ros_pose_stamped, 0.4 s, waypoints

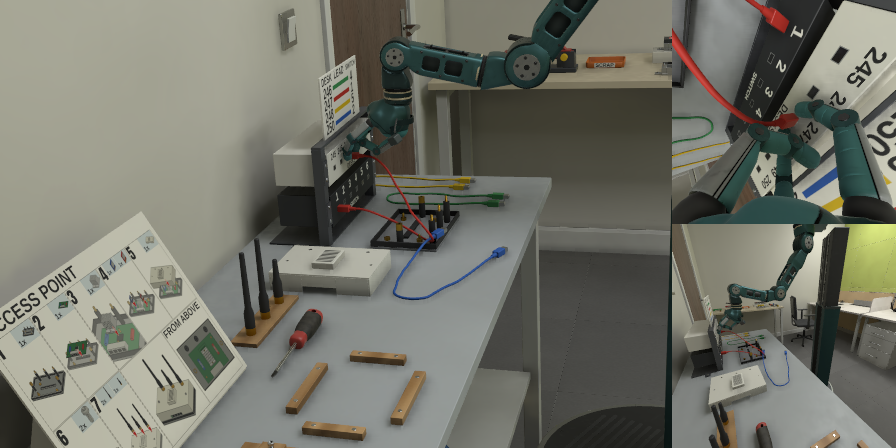R 570 278 956, 62 27 -74, 69 27 68, 35, tips 0 30 106, 20 12 152, -21 12 152. Base. Camera -857 1804 1556, 66 -67 -34, -73 -68 -8
pose: {position: {x: 0.5697, y: 0.2777, z: 0.9557}, orientation: {x: 0.522, y: 0.772, z: 0.307, w: 0.195}}
gripper: {position: 0.0349}
thumb: {thumb_x: 0.0000, thumb_y: 0.0295, thumb_z: 0.1059}
index: {index_x: 0.0204, index_y: 0.0118, index_z: 0.1523}
middle: {middle_x: -0.0209, middle_y: 0.0121, middle_z: 0.1521}
base: {forward: 0.0000, left: 0.0000, turn_left: 0.000}

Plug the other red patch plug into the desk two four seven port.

pose: {position: {x: 0.5518, y: 0.2691, z: 0.9689}, orientation: {x: 0.522, y: 0.771, z: 0.309, w: 0.194}}
gripper: {position: 0.0351}
thumb: {thumb_x: 0.0000, thumb_y: 0.0297, thumb_z: 0.1065}
index: {index_x: 0.0205, index_y: 0.0120, index_z: 0.1525}
middle: {middle_x: -0.0209, middle_y: 0.0118, middle_z: 0.1521}
